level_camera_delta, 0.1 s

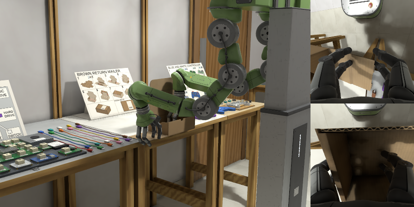R 127 482 1994, 0 100 1, -67 0 -74, 90, tips 18 -53 146, 18 53 147, -18 52 147, -18 -53 147. L -17 492 1737, 23 94 25, -63 34 -70, 50, tips 19 33 146, 18 -33 147, -18 -33 146, -18 33 147. Base. Camera 500, 0 18 98, 100 0 0

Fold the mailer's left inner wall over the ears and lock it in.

R501508500502501497501t500500500i500500500m500504500r500500500 L505493506500500500501t500500500i500500500m500500500r500500500 B500500500
